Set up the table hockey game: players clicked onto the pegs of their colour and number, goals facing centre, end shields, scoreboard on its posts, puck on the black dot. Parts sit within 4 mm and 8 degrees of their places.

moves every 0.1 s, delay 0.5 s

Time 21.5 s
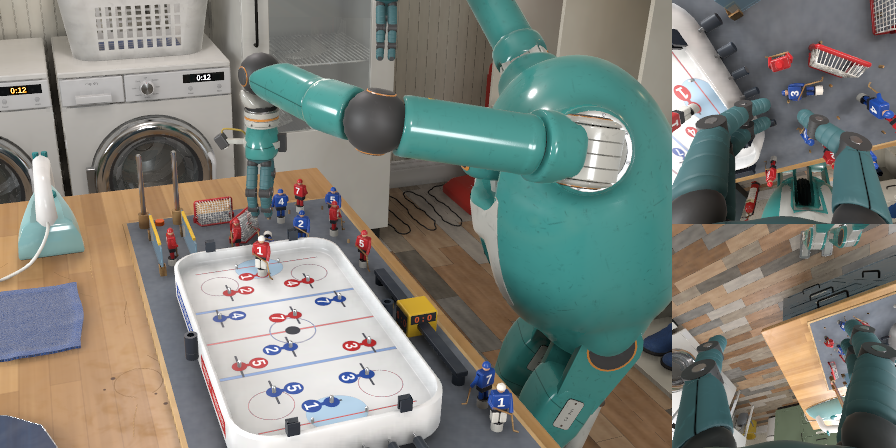C525 R523603683500600500503500400126t500425646i512574647m488574647e573571732 L467653593500600496511504599029t500524646i512477647m488477647e514596537

L508490528500509500500
L513494540500513500500
L515497549501515500500e500495537
L516499554501517500500e502497542
L516500555500517500500
L516501554500517500500
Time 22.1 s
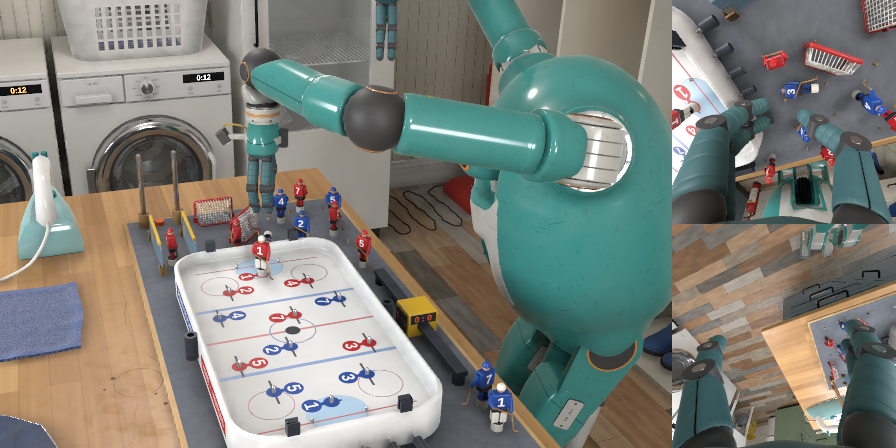C525 R523603683500600500503500400126t500425646i512574647m488574647e573571732 L468651595500600496513504599029t500524646i512477647m488477647e514595539

L514502546500515501500
L512504537500512501500
L508505526501508500500
L504506516501505500500
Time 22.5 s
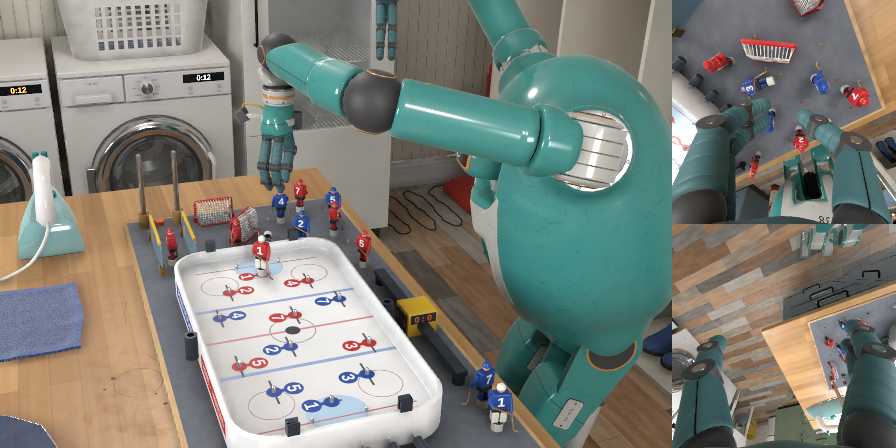C525 R523603683500600500503500400126t500425646i512574647m488574647e573571732 L474649615499600497535503594029t500524646i512477647m488477647e514593554

L501507507
L501506502
L500503500500500500500
L500501499
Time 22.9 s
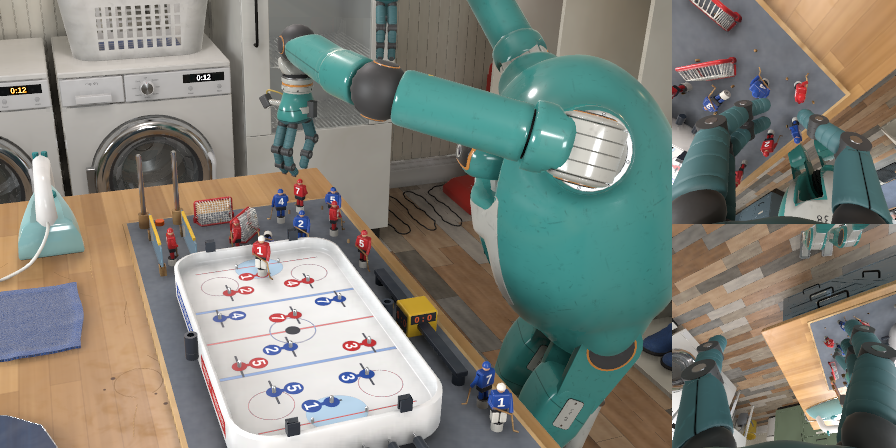C525 R523603683500600500503500400126t500425646i512574647m488574647e573571732 L480650636498600496555504583029t500524646i512477647m488477647e517595573

hold
hold
hold
L499509500t500499500i500501500m500501500
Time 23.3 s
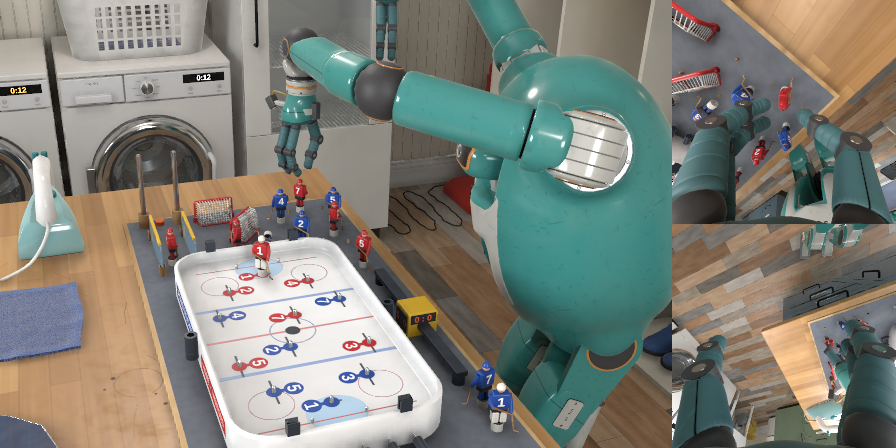C525 R523603683500600500503500400126t500425646i512574647m488574647e573571732 L481653641498600497559504581029t500524646i512477647m488477647e518596577

L498518499500499500500i500501500
L498521499t500496499i500503499m500503499
L499518499t500497500i500503500m500503500
L500514500t500495500i500505500m500505500
L500509500
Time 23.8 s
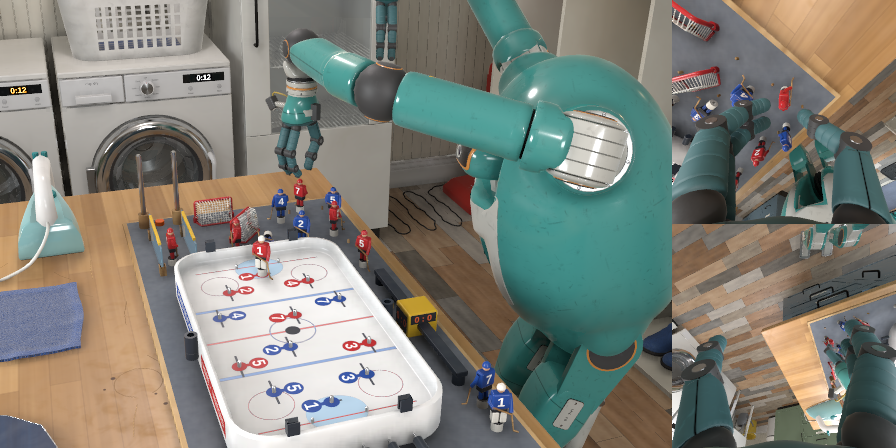C525 R523603683500600500503500400126t500425646i512574647m488574647e573571732 L481653640498600497559504581029t500524646i512477647m488477647e518597577

L500504500t500496500i500504500m500505500
Lt500495500i500505500m500505500
Lm500505500
Lt500495500i500504500m500505500
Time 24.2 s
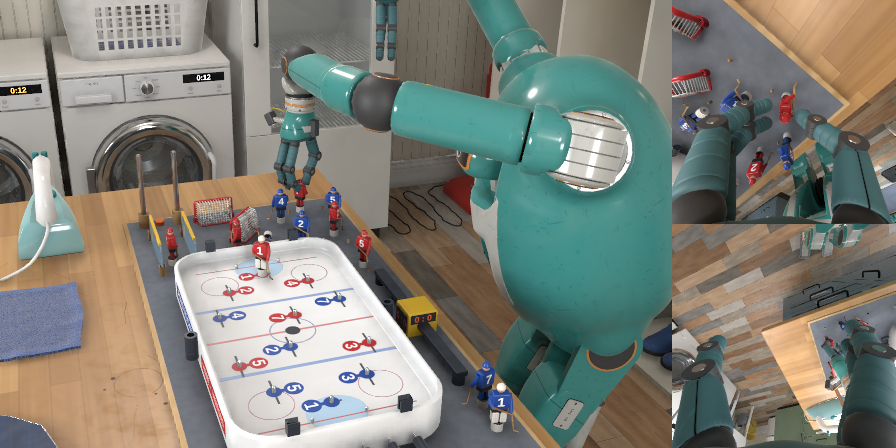C525 R523603683500600500503500400126t500425646i512574647m488574647e573571732 L480661640498600497558504581024t500521645i512480646m488480646e517601576

Lt500501500i500505500m500505500
Lt500498499i500502499m500502499
Lt500494497i500504498m500504498
Lt500488495i500505497m500505497
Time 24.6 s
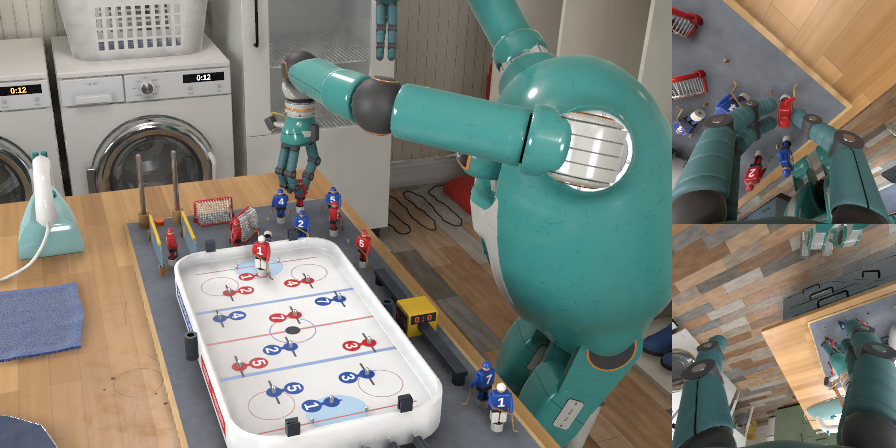C525 R523603683500600500503500400126t500425646i512574647m488574647e573571732 L481663640498600497558504581014t500516645i512485646m488485647e517602576

L500498500
L500491500i500506498m500506498
L500481500t500491497
L500467500t500492497m500507497
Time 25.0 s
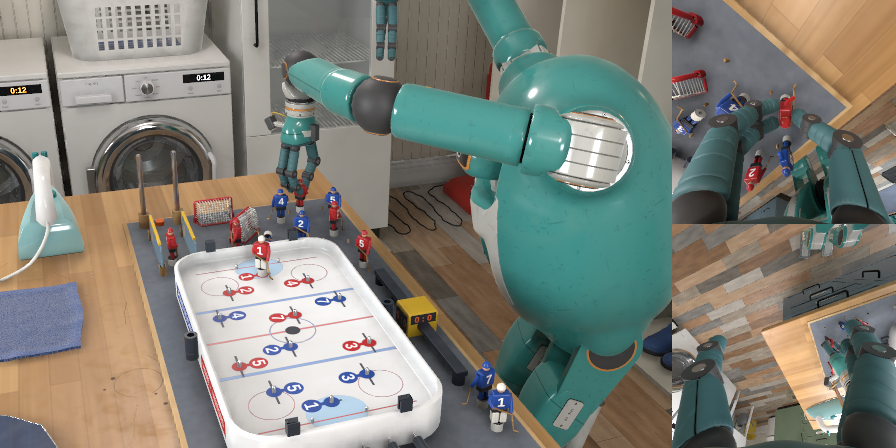C525 R523603683500600500503500400126t500425646i512574647m488574647e573571732 L481663640498600497558504581012t500516646i512487647m488488647e517602576

L500456498
L500454489500497500500
L500458478500493500500
L500470461500489500500
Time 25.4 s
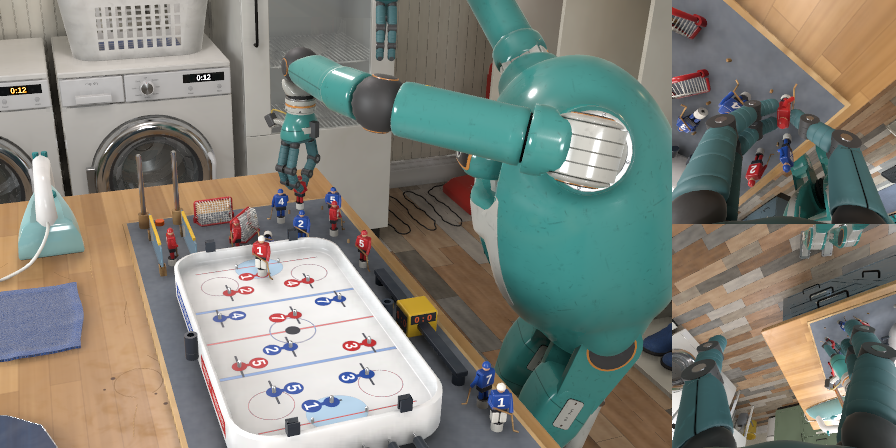C525 R523603683500600500503500400126t500425646i512574647m488574647e573571732 L480660640498600497558504581010t500513645i512486646m488487646e517601576

L501484449500486499500
L501494442500484499500
L502498441500483500500
L502500441500482500500
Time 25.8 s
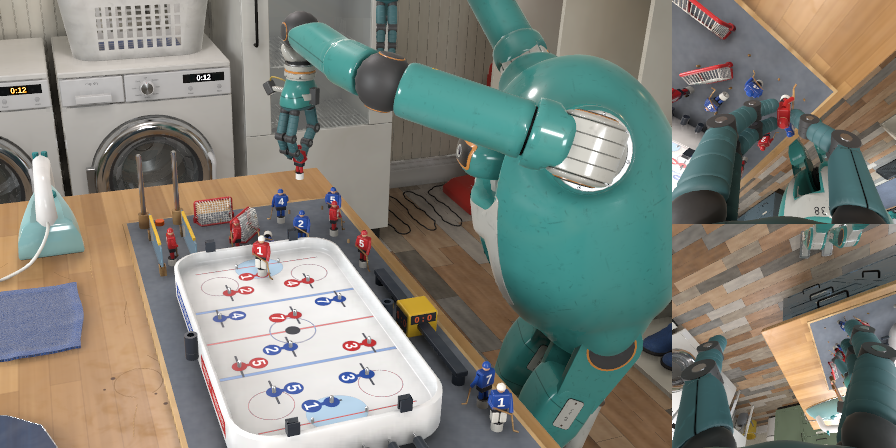C525 R523603683500600500503500400126t500425646i512574647m488574647e573571732 L481642637498600497555504583010t500513645i512486646m488487646e518592575

L502500441500483499500
L501500441500483499500
L501500441499483499500e514497451
L501500442499483499500e518497453
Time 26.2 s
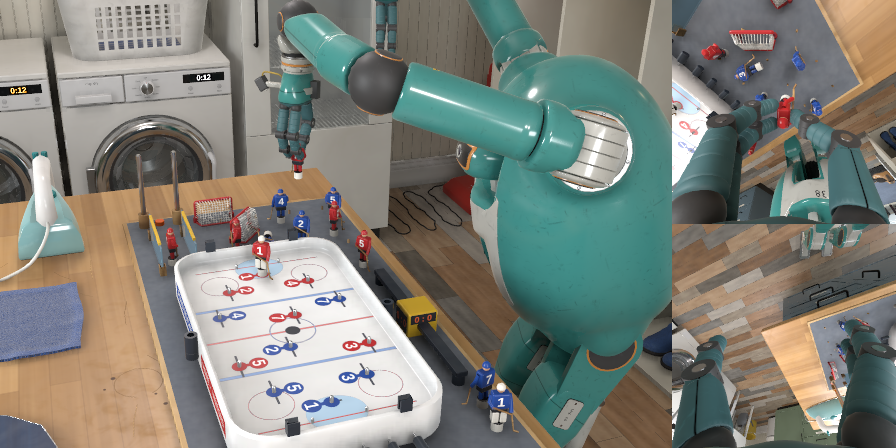C525 R523603683500600500503500400126t500425646i512574647m488574647e573571732 L481636614498600497536503593010t500513645i512486646m488487646e516586554

L502500442500483500500e520499455
L502500440500483500500e523500457
L502501441499483499500e524501461
L501500441499483499500e525500465
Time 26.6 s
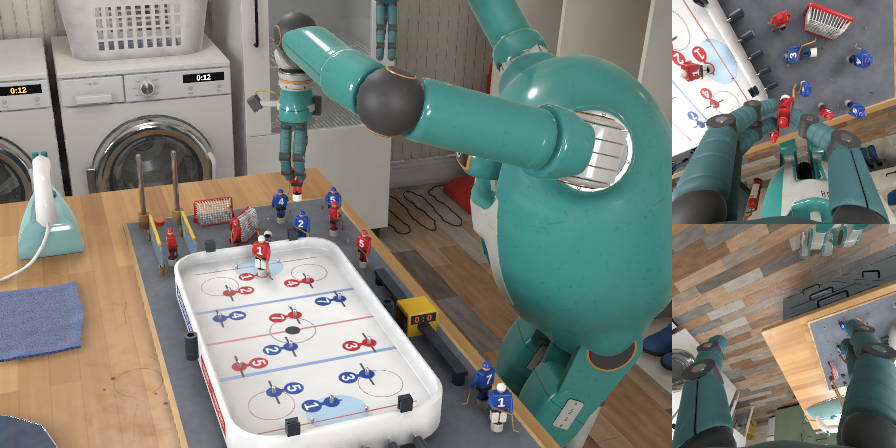C525 R523603683500600500503500400126t500425646i512574647m488574647e573571732 L482636588499600497510503599010t500513645i512486646m488487646e518586528

L501502441499483499500
L501502442499483500500
L501506444499484500500
L501515453499487500500
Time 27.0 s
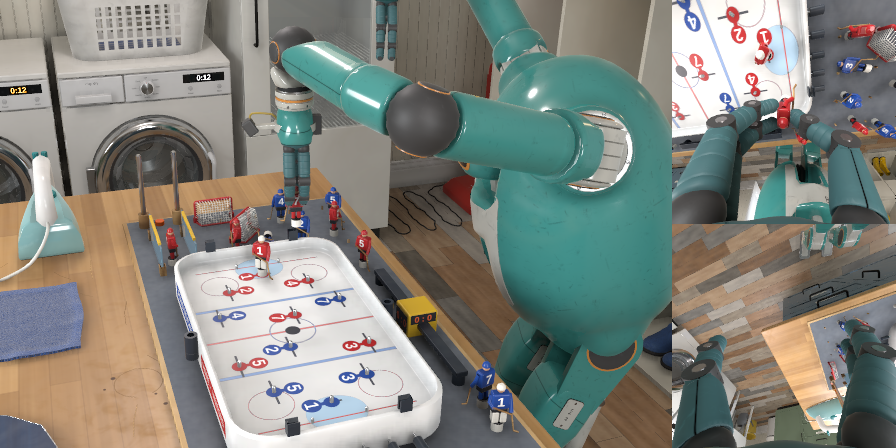C525 R523603683500600500503500400126t500425646i512574647m488574647e573571732 L484636562500600497484503599010t500513645i512486646m488487646e527585508

L501523467500491500500
L501523482500494500500
L500517493
L500512499
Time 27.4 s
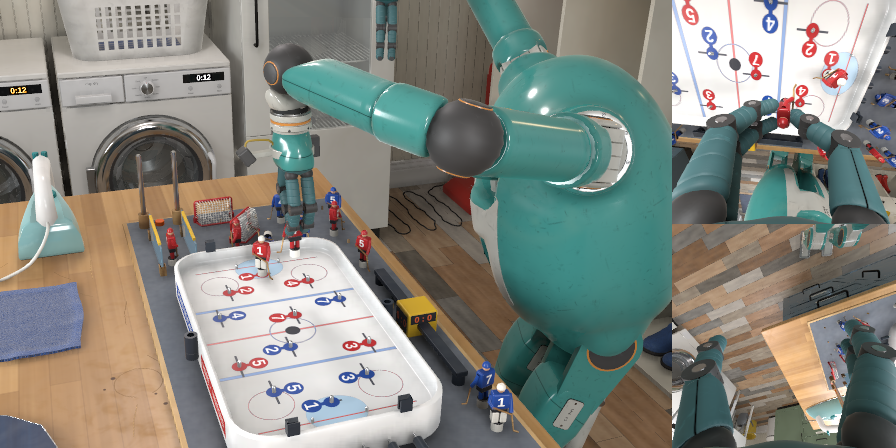C525 R523603683500600500503500400126t500425646i512574647m488574647e573571732 L484637536502600497459504591010t500513645i512486646m488487646e539586493

L500508500
hold
hold
hold
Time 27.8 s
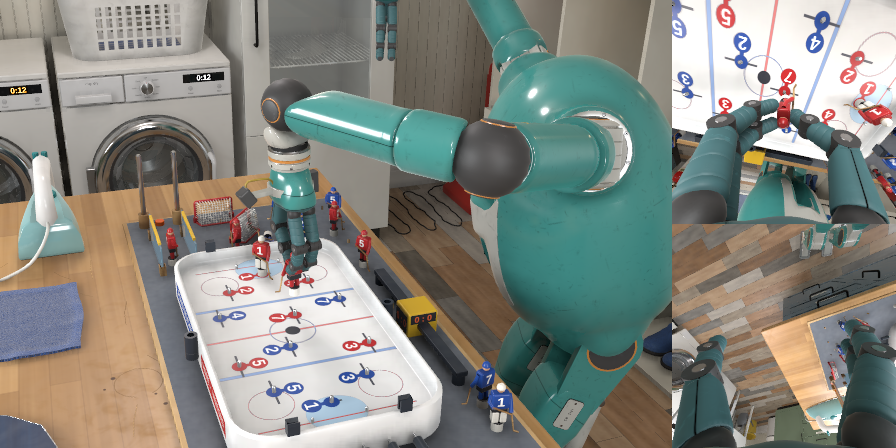C525 R523603683500600500503500400126t500425646i512574647m488574647e573571732 L485645524502600497448504585010t500513645i512486646m488487646e546590486

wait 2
L500502500i500508497
L500504500499500500500
L500505500
L500506500
L500506500
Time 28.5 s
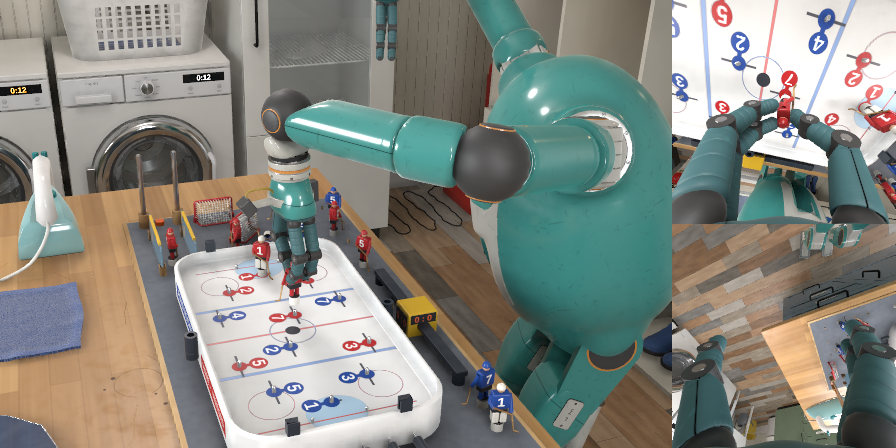C525 R523603683500600500503500400126t500425646i512574647m488574647e573571732 L485648524502600497448504585010t500513645i512486646m488487646e546591485

L500506500
L500505500
L500506500
L500506500
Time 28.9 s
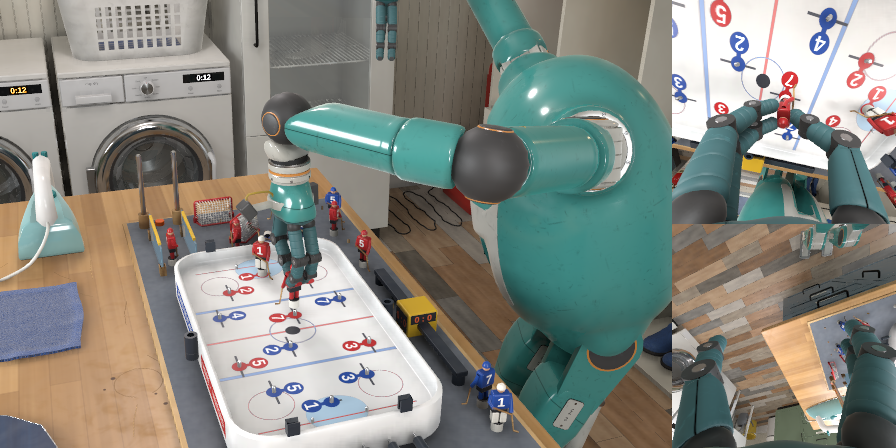C525 R523603683500600500503500400126t500425646i512574647m488574647e573571732 L485650524502600496448504585009t500513645i512487646m488487646e546591485

L500505499
L500506499
L500508500e500499500
L500509500
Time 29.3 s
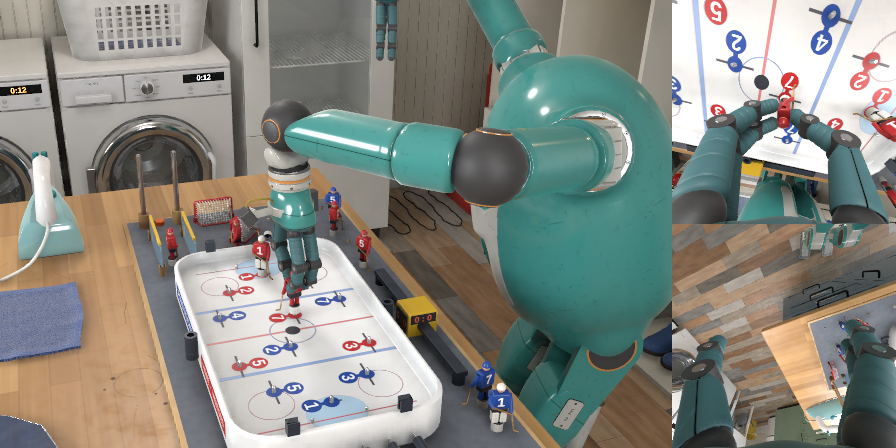C525 R523603683500600500503500400126t500425646i512574647m488574647e573571732 L485652524502600496448504585009t500513645i512487646m488487646e546592485

L499500500500500500500
hold
hold
L500500500
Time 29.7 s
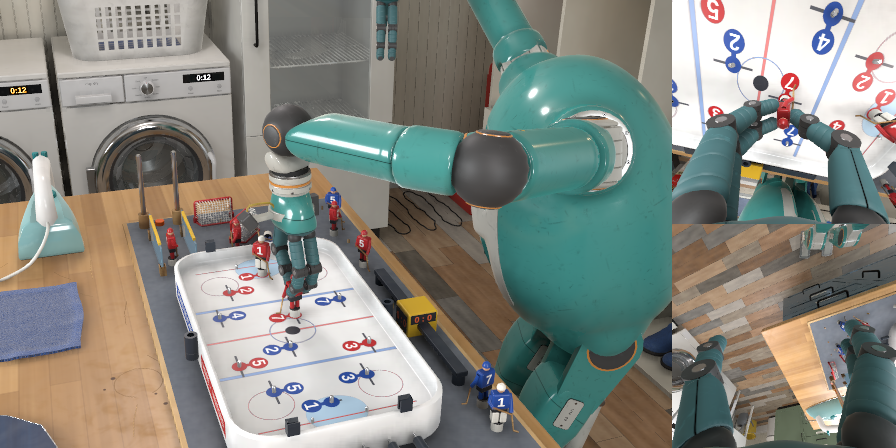C525 R523603683500600500503500400126t500425646i512574647m488574647e573571732 L485654524502600496448504585009t500513645i512487646m488487646e546593485

hold
hold
L500499499
L500497499
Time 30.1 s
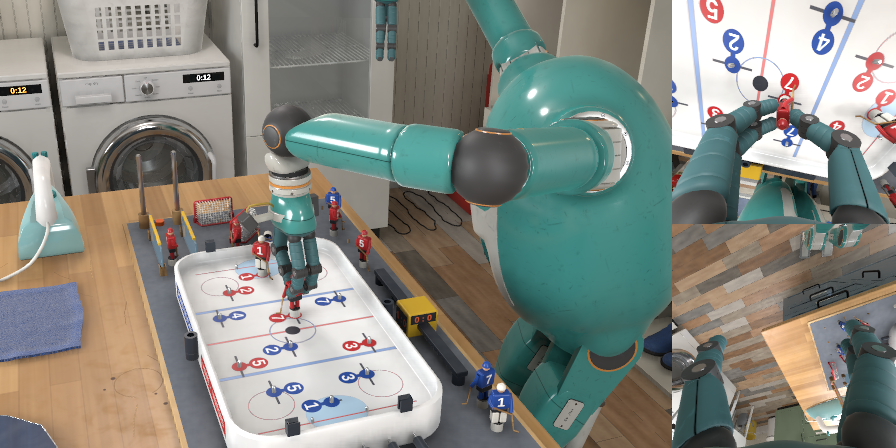C525 R523603683500600500503500400126t500425646i512574647m488574647e573571732 L485654524502600496448504585009t500513645i512486646m488486646e546592485

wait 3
Lt500496499i500504499m500504499
L500499500t500499500i500499500m500499500
Lt500501500i500498500m500498500
L500498500t500502500i500497500m500497500
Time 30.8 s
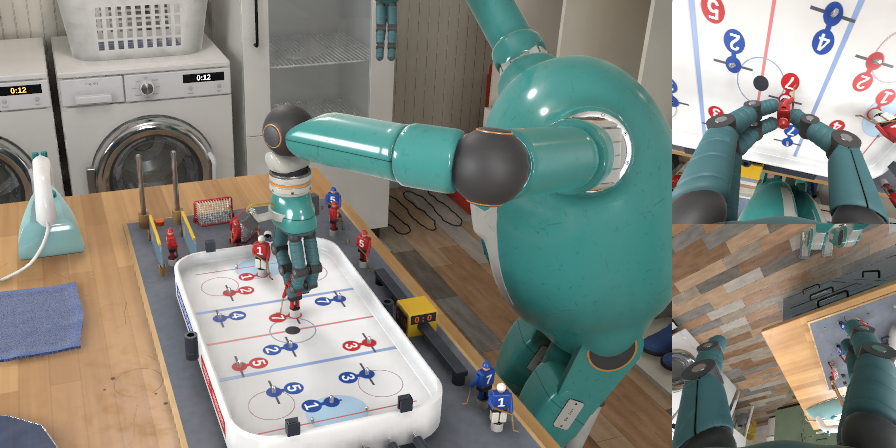C525 R523603683500600500503500400126t500425646i512574647m488574647e573571732 L485654524502600496448504585010t500514645i512487646m488487646e546592485

L500491500t500504500i500496500m500496500
L499482501t500499499i500501500m500501500
L498476504500498500500t500507500i500494500m500494500
L496474510500495499500m500494500
L490480524500488500500t500507500i500494500
L483488539500480500500
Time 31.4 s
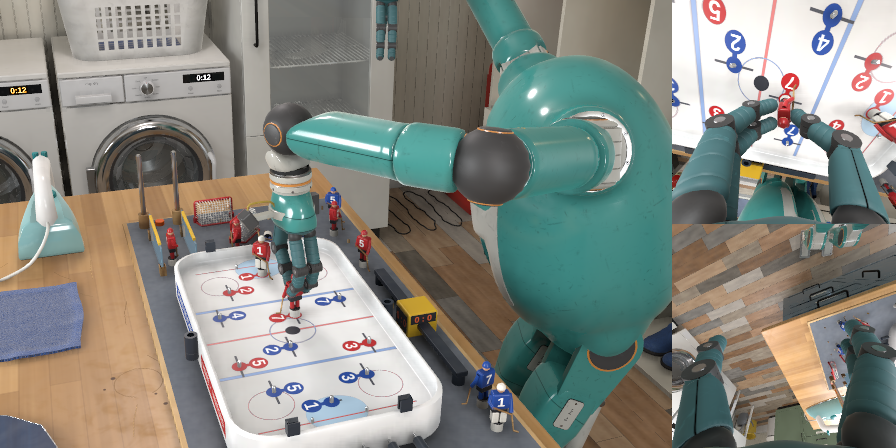C525 R523603683500600500503500400126t500425646i512574647m488574647e573571732 L485653523501600496448504585013t500515646i512485646m488485646e546592485

L478495550500474500500
L476498555500471500500
L476500556500471501500
L477501556500471501500
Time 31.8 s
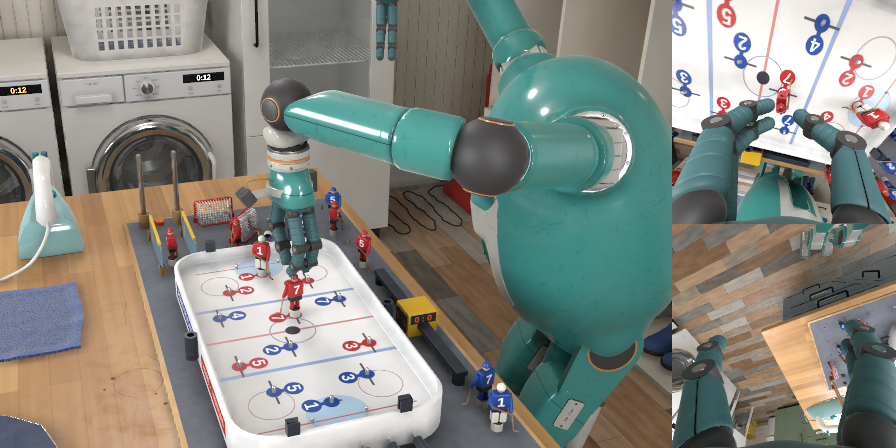C525 R523603683500600500503500400126t500425646i512574647m488574647e573571732 L484643525502600496445504583023t500521646i512481646m488481646e545589487

L477500556500470500500e474497552
L476501556500470500500
L475503555500471501500
L477508554500472501500
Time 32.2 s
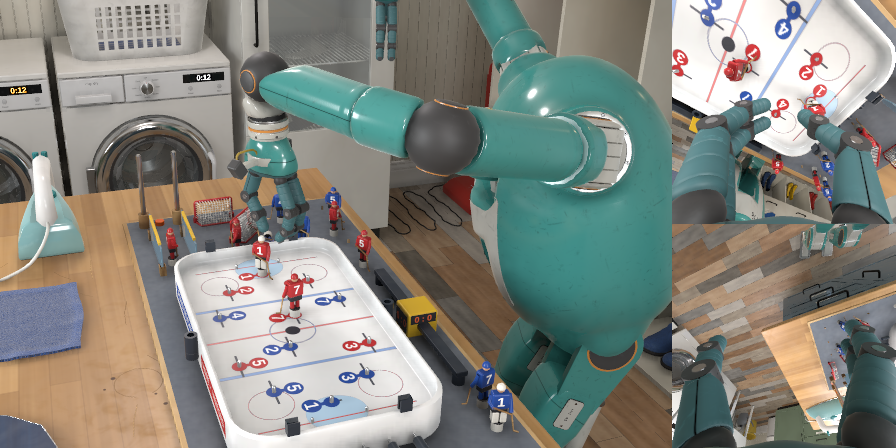C525 R523603683500600500503500400126t500425646i512574647m488574647e573571732 L475640546503600498419504558029t500524645i512478647m488478646e531588501

L481515545500476500500
L486523533500482500500
L492524518500490501500
L496520507500496501500
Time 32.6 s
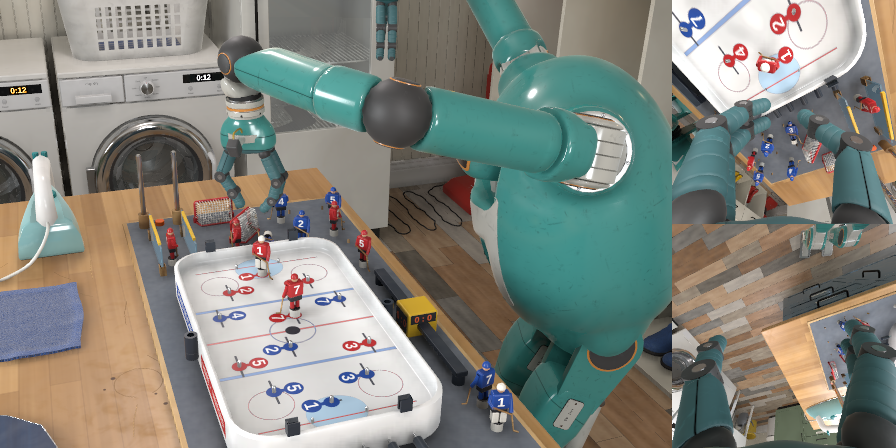C525 R523603683500600500503500400126t500425646i512574647m488574647e573571732 L464640570504600499402504517029t500524645i512477647m488477646e519587524

L499513501
L500508500
hold
hold
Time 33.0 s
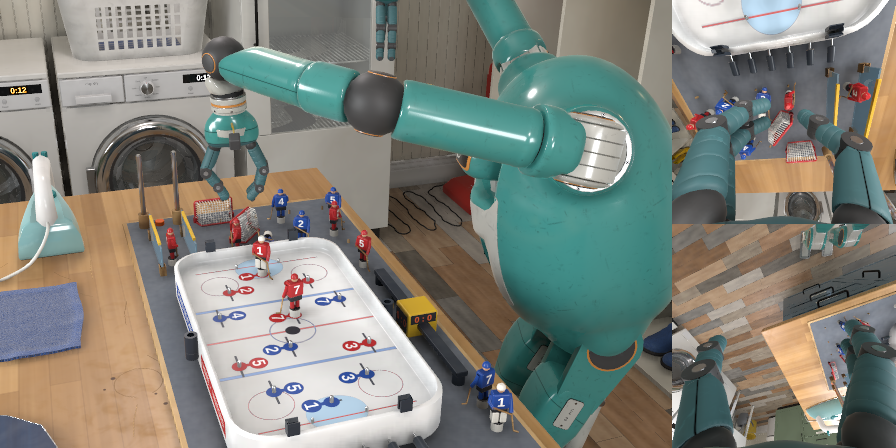C525 R523603683500600500503500400126t500425646i512574647m488574647e573571732 L456646590505600500402505482029t500524645i512477647m488477646e514593547

L500500500
hold
hold
L500509500t500498500i500502500m500501500
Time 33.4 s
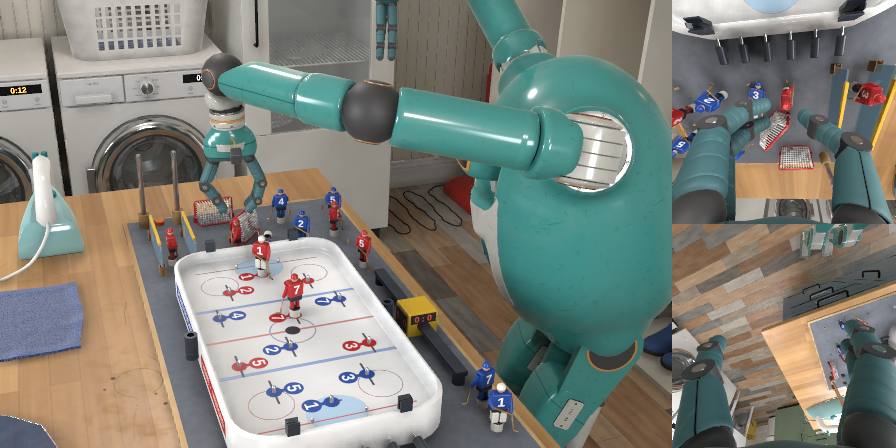C525 R523603683500600500503500400126t500425646i512574647m488574647e573571732 L455653592504600500403504478029t500524645i512477647m488477646e513596549

L500518499500499500500t500495499i500504499m500504499
L500520499t500499500i500501500m500501500
L500517500t500496499i500503499m500503499
R500500500 L500513501t500497501i500504501m500504501
L500509500
L500504500t500497501i500504501
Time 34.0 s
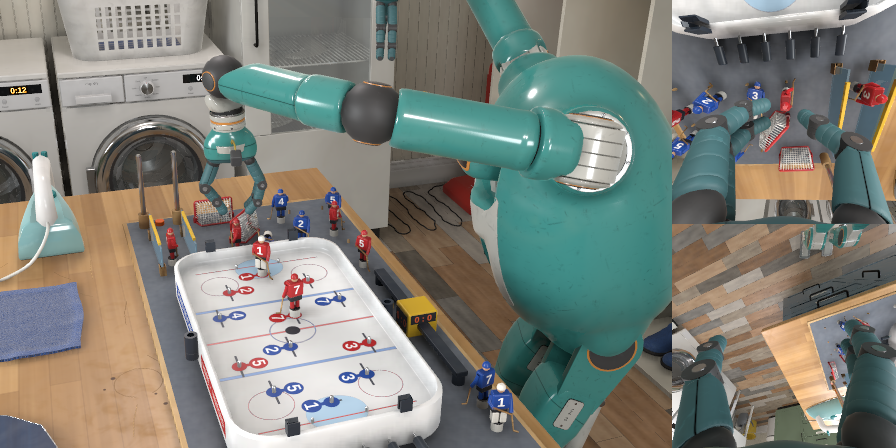C525 R523603683500600500503500400126t500425646i512574647m488574647e573571732 L455654592504600501403504478029t500524645i512478647m488477646e513597548

Lt500495500i500505500m500505500
Lt500495500i500506500m500506500
Lt500495500i500506500
Lt500499500i500503500m500506500
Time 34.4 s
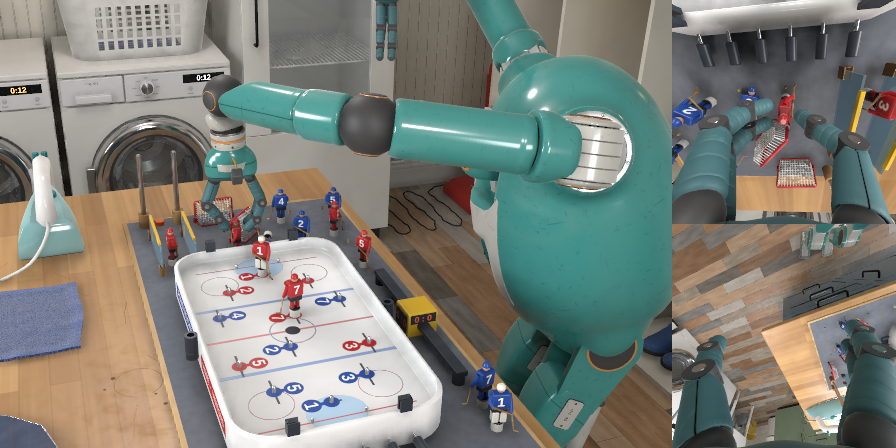C525 R523603683500600500503500400126t500425646i512574647m488574647e573571732 L455662592504600500403504477022t500520645i512481646m488480646e512601548

Lt500496498i500503498m500503498
Lt500492496i500505497m500505497
Lt500488495i500507497m500506497
L500499500i500507497
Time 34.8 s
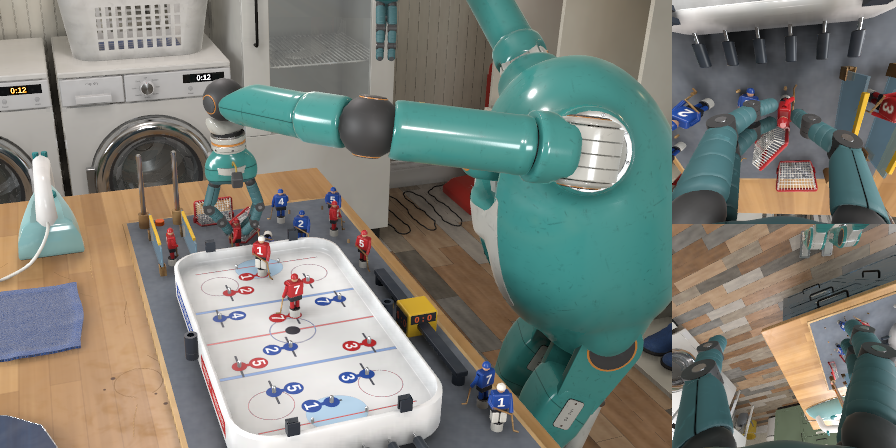C525 R523603683500600500503500400126t500425646i512574647m488574647e573571732 L455663592504600500403504477013t500515646i512486647m488485647e512601548

L500491500t500490496
L500480500i500508497m500507497
L500467500
L500456499
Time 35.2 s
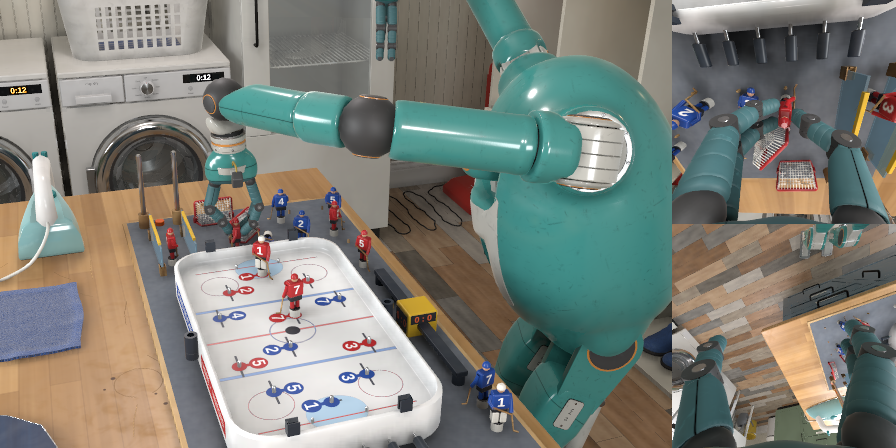C525 R523603683500600500503500400126t500425646i512574647m488574647e573571732 L455663592504600500403504477010t500515646i512487647m488487647e512601548

L504452494500503500500
L509456488500507500500
L516471479500511500500
L524486470500516500500
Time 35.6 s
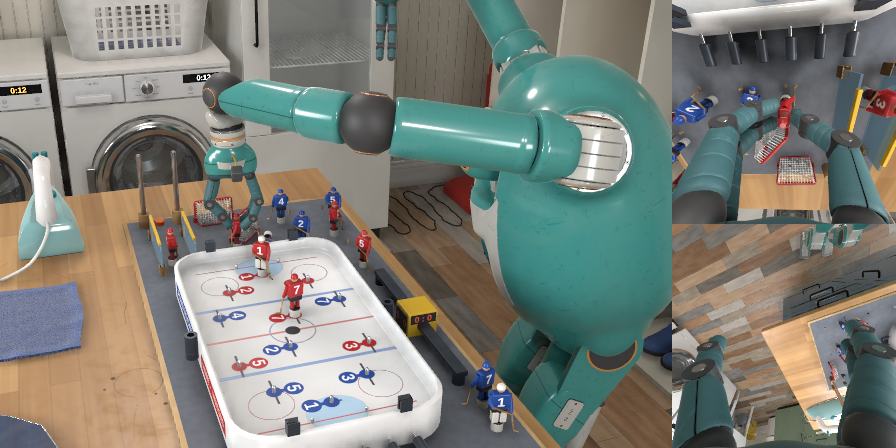C525 R523603683500600500503500400126t500425646i512574647m488574647e573571732 L455659592504600501403504477009t500514645i512487647m488487647e513599548

L530495462500521499500
L534498456500524499500
L537500454500525499500
L537500454500525499500
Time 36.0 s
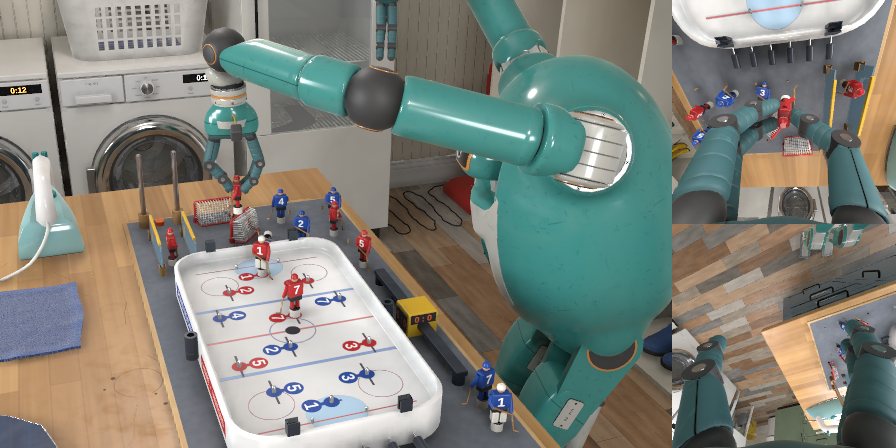C525 R523603683500600500503500400126t500425646i512574647m488574647e573571732 L457639589504600500402504482009t500514645i512487647m488487646e515589546

L534502457500523499500e528498453
L530505463500520499500
L523515472500515499500
L514524482500510499500
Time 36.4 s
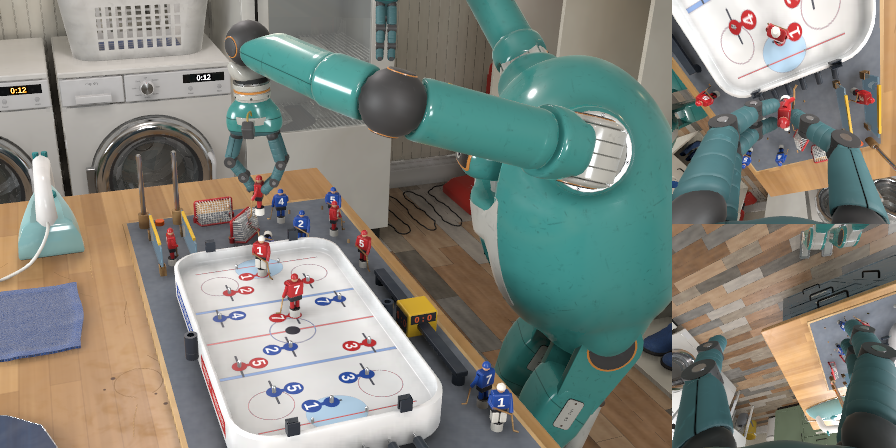C525 R523603683500600500503500400126t500425646i512574647m488574647e573571732 L469636574504600499401504512009t500514645i512487647m488487646e520585523

L507523491500505499500
L502518497
L500512500
L500508500
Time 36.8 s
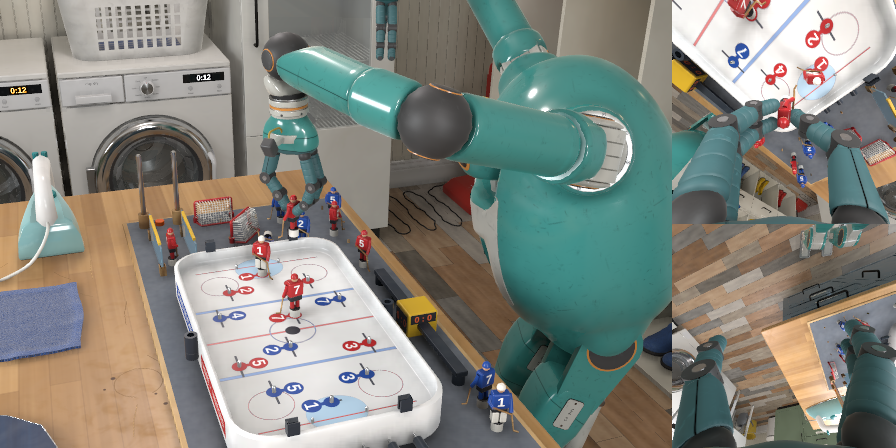C525 R523603683500600500503500400126t500425646i512574647m488574647e573571732 L485637555503600498411504545009t500514645i512487647m488487646e532585501

hold
L500501500500501500500
hold
hold
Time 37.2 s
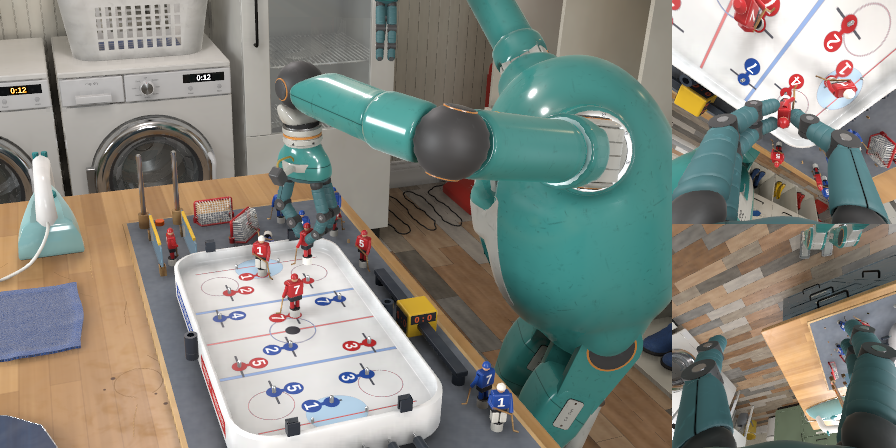C525 R523603683500600500503500400126t500425646i512574647m488574647e573571732 L489646550504600498415504553009t500514645i512487647m488487646e535589496

hold
L500501500
L500503501
L500505501
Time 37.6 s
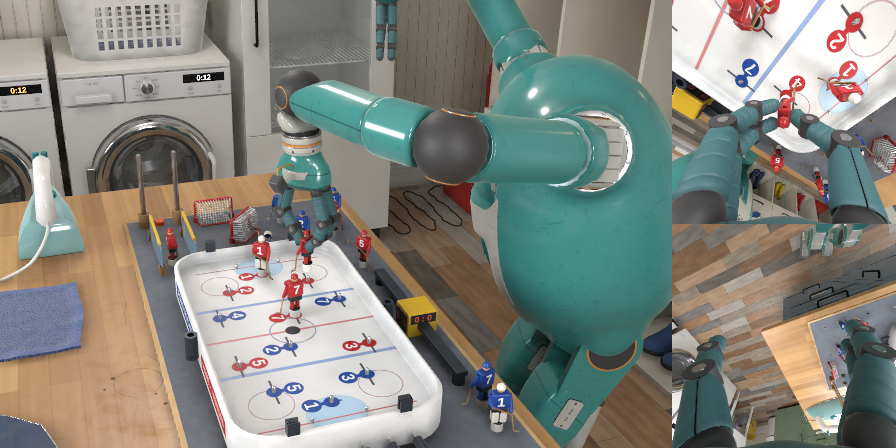C525 R523603683500600500503500400126t500425646i512574647m488574647e573571732 L489648550504600498416504553009t500514645i512487647m488487646e535590495

L500505500
L500505500
L501505500
L501506500
L500506500
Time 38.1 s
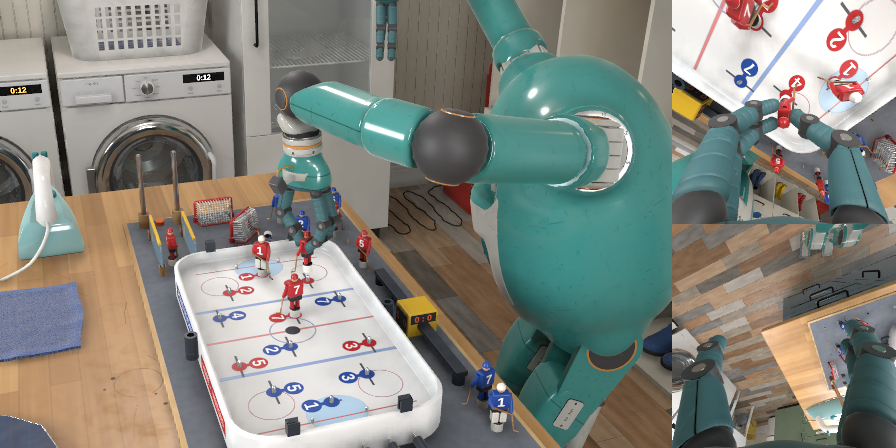C525 R523603683500600500503500400126t500425646i512574647m488574647e573571732 L489649550504600498416504554009t500514645i512487647m488487646e535590495

L500505500
L500505500
L500505500
L500505500
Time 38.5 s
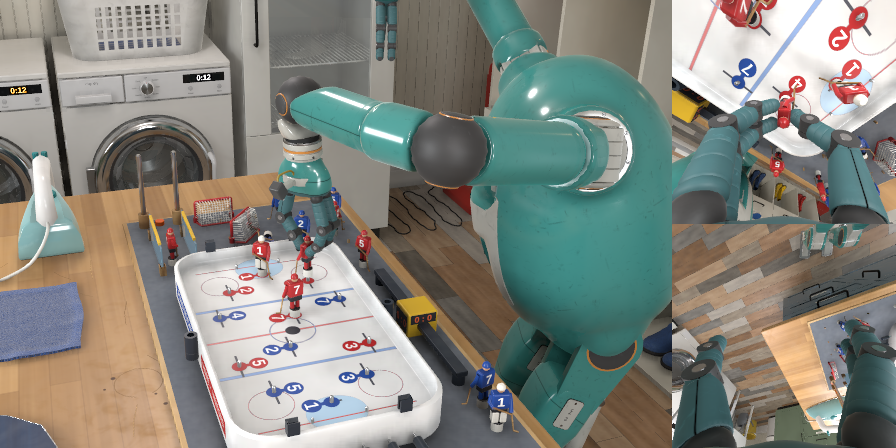C525 R523603683500600500503500400126t500425646i512574647m488574647e573571732 L489651550504600497416504554009t500514645i512487647m488487646e535591495

L500507500
L500509500
L499500500500500500500
L500499500
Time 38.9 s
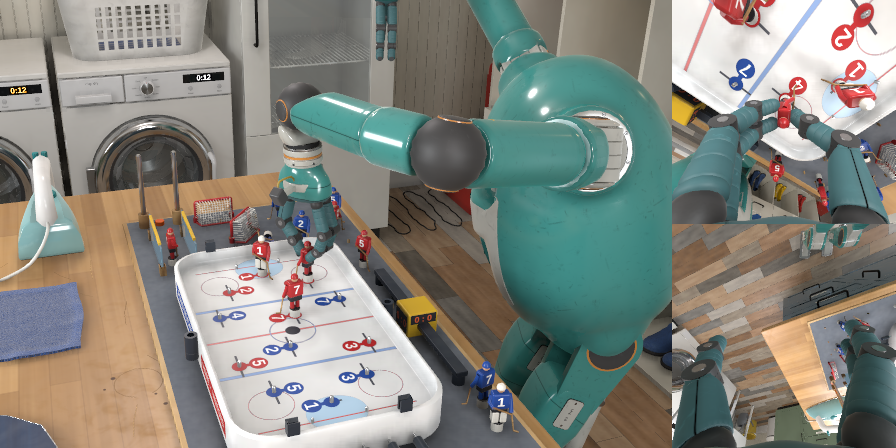C525 R523603683500600500503500400126t500425646i512574647m488574647e573571732 L489653550504600498416504554009t500513645i512487647m488487646e535592495

hold
hold
hold
hold
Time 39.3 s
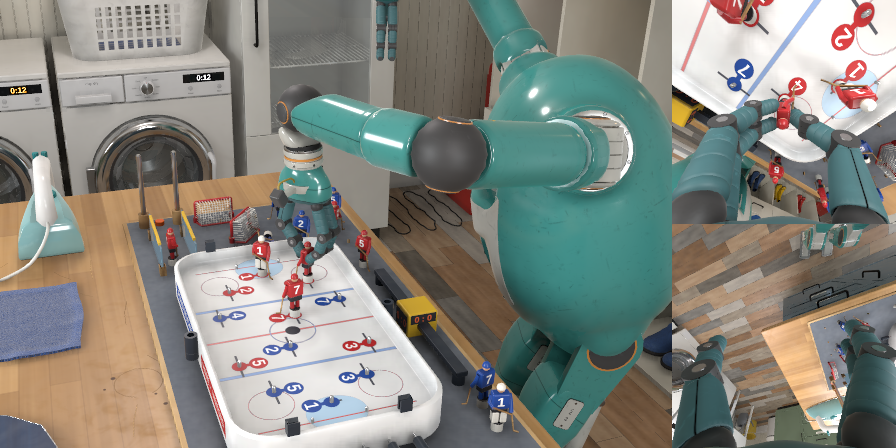C525 R523603683500600500503500400126t500425646i512574647m488574647e573571732 L489654550503600498416504554009t500513645i512487646m488486646e535592495

hold
L500499500
L500497500
hold
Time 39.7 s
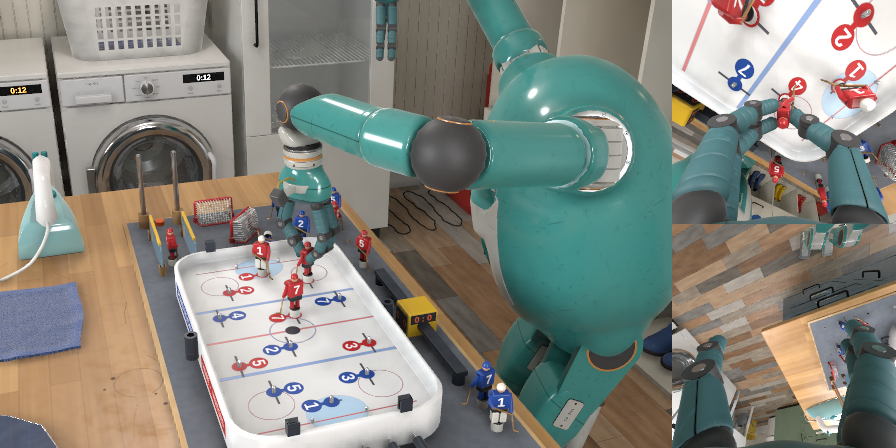C525 R523603683500600500503500400126t500425646i512574647m488574647e573571732 L489654550503600498416504554009t500513645i512487647m488486646e535592495

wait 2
Lt500495498i500505498m500504498
L500499500t500499500i500500499m500500499
Lt500501500i500498500m500498500
L500498500t500503500i500497500m500497500
L500490500t500504499i500496500m500496500
L500482501t500500499i500501500m500501500
L501478506500502500500t500507500i500493500m500494500
L502480514499505500500
L504487530500512500500t500507501
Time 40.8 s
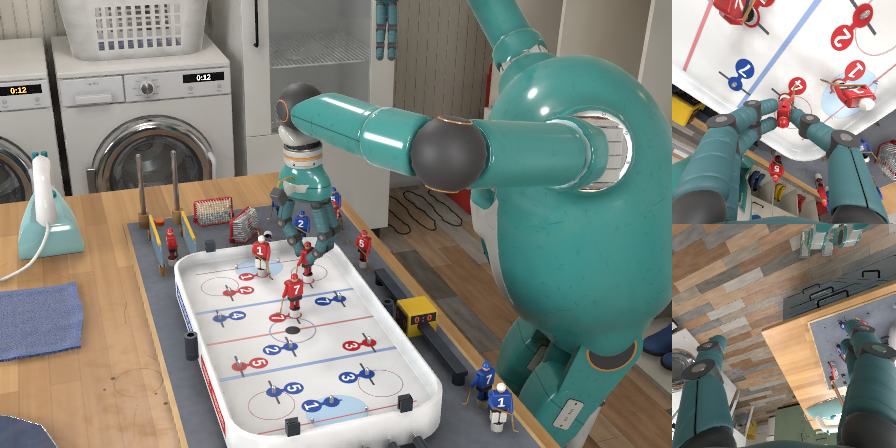C525 R523603683500600500503500400126t500425646i512574647m488574647e573571732 L489653550503600498416504554012t500514645i512485647m488485646e535592495

L505494545500518500500
L506498555500522500500
L507499561500524500500e476496542
L508500562501525500500
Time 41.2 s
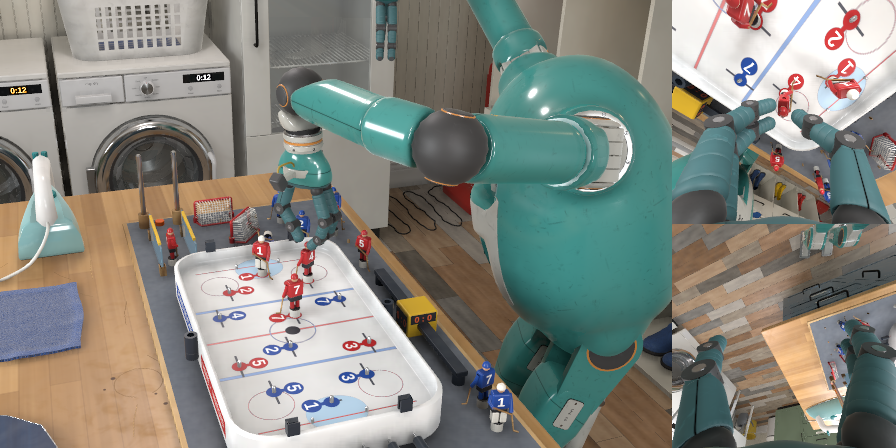C525 R523603683500600500503500400126t500425646i512574647m488574647e573571732 L489647551503600498416504555017t500517645i512483647m488483646e535589496

L508500562501525500500
L508501563500526500500
L507500562500525500500
L507501562501524500500
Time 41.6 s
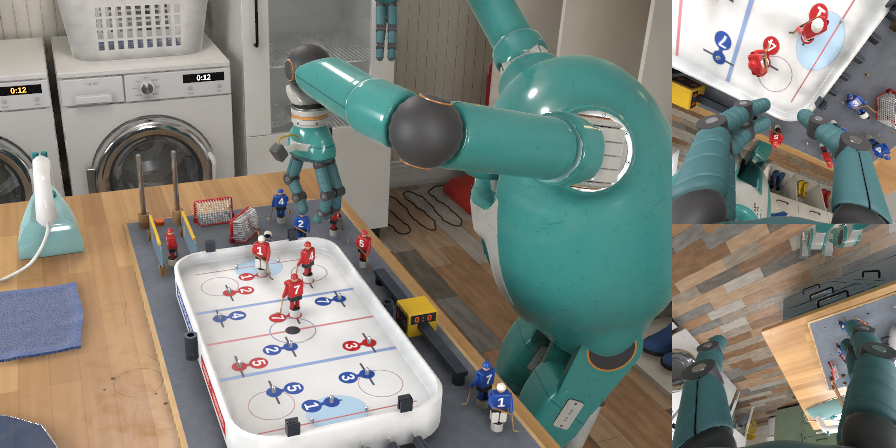C525 R523603683500600500503500400126t500425646i512574647m488574647e573571732 L491643569502600496432504574029t500524646i512477647m488478646e527588507

L508503561501524500500
L507509553500522500500
L506516543500517500500
L503519526501511500500
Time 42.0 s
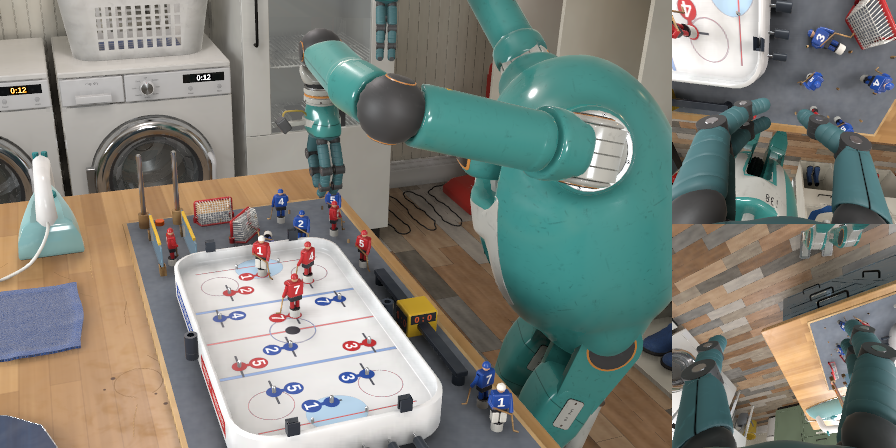C525 R523603683500600500503500400126t500425646i512574647m488574647e573571732 L494643597501600496465504594030t500524646i512477647m488477646e518588529

L501518511501505500500
L500513503
L500509501
hold
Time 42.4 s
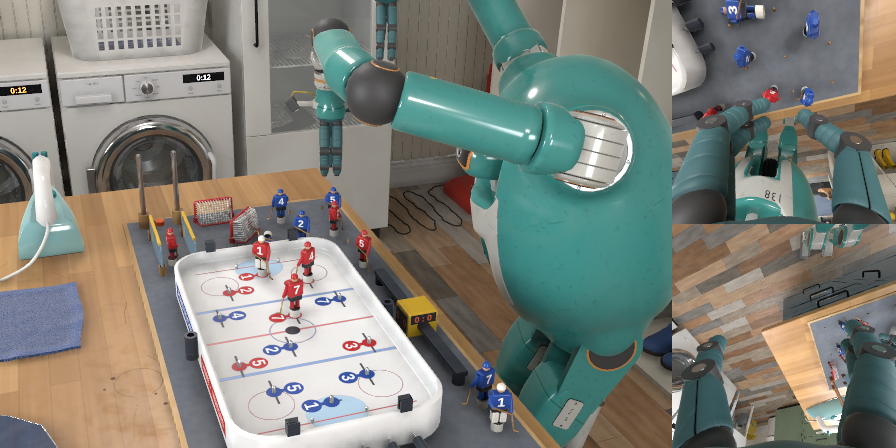C525 R523603683500600500503500400126t500425646i512574647m488574647e573571732 L497645623500600495501505600030t500524646i512477647m488477646e515590553

hold
hold
hold
hold
